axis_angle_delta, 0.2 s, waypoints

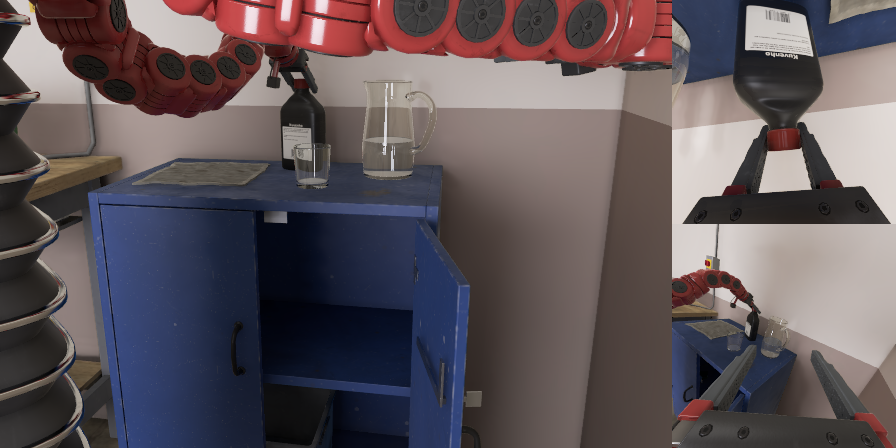R 683 -195 1189, 37 93 -7, 92 -36 18, 80. L 754 469 1104, 70 42 -57, -52 86 0, 38. Camera -174 -748 1187, 62 73 -27, 76 -65 -1

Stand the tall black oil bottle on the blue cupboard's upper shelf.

right position: 0.0 0.1 0.0; rotation: -0.25 0.05 0.97 0.1
left position: 0.0 0.1 0.8; rotation: 0.36 -0.81 0.46 0.1; gripper: 0.0
